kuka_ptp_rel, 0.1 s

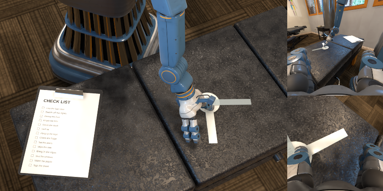R joints 22 69 -25 86 158 24 -85, 542 -471 30, 58 -24 -78, -20 -97 15, 115, tips 0 -73 115, 15 70 117, -15 70 117. L joints 32 65 15 95 48 66 -61, 446 56 222, -5 -100 -7, -100 4 3, 115, tips 0 72 116, 15 -71 117, -15 -71 117. Torso joints 30. Camera 511 -1006 1108, -14 46 -88, 94 33 2

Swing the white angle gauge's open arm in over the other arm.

R: PTP_REL {A1 -0.79, A2 -0.10, A3 -0.96, A4 2.20, A5 0.53, A6 1.87, A7 0.05}
